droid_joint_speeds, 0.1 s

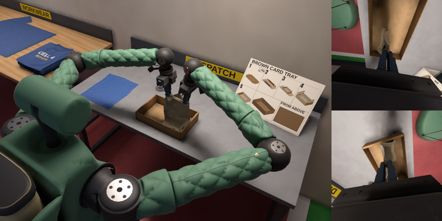R joints 92 41 -80 110 96 -93 -17, 726 -102 209, 3 12 -99, -100 6 -3, 8. L joints 89 31 -76 106 94 -96 -18, 726 5 210, 1 -12 -99, 100 -6 2, 4. Torso joints 557. Base. Camera -215 -585 1054, 64 41 -65, 55 -83 2

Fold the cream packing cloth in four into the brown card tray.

[-0.08, -0.05, -0.05, -0.15, -0.10, 0.06, -0.12, 0.96, 0.00, -0.01, -0.13, -0.13, -0.05, 0.12, -0.12, 0.94, 0.010, 0.000, 0.000, 0.00]
